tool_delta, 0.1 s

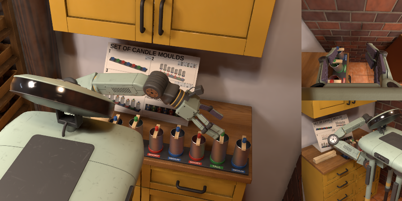R 244 765 896, 85 48 -20, -22 -2 -98, 80. Camera 1017, 2 60 80, 100 -3 0

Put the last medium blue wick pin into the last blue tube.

done
